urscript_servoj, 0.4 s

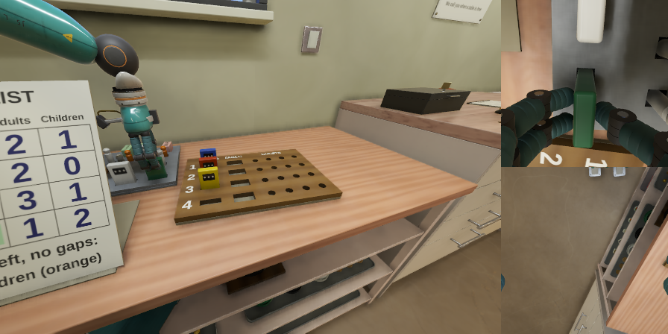R joints 127 72 -64 102 132 -116 -19, 318 -192 1294, 0 0 -100, 0 100 0, 126, tips 0 -75 146, 12 74 147, -12 74 147. L joints -33 94 15 112 -92 65 78, 257 525 844, 1 -1 -100, 44 90 0, 14, tips 0 15 145, 12 -15 147, -12 -15 147. Torso joints 481. Base. Head 46 30. Camera 171 65 1060, 60 62 -51, 72 -70 0
servoj([2.2171, 1.2580, -1.1177, 1.7814, 2.3001, -2.0192, -0.3257]) # right
rq_move(0) # right
set_thumb([0.000, -0.075, 0.146]) # right
set_index([0.012, 0.074, 0.147]) # right
set_middle([-0.012, 0.074, 0.147]) # right
servoj([-0.5689, 1.6319, 0.2675, 1.9465, -1.6138, 1.1261, 1.3619]) # left
rq_move(227) # left
set_thumb([0.000, 0.015, 0.145]) # left
set_index([0.012, -0.015, 0.147]) # left
set_middle([-0.012, -0.015, 0.147]) # left
set_torso([0.481])
set_base([0.000, 0.000, 0.0000])
set_head([0.8004, 0.5323])

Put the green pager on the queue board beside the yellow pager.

servoj([-0.5878, 1.6265, 0.3016, 1.9511, -1.6108, 1.1422, 1.3599]) # left
rq_move(255) # left
set_thumb([0.000, 0.004, 0.141]) # left
set_index([0.012, -0.006, 0.144]) # left
set_middle([-0.012, -0.006, 0.144]) # left
set_base([0.000, 0.000, 0.0001])
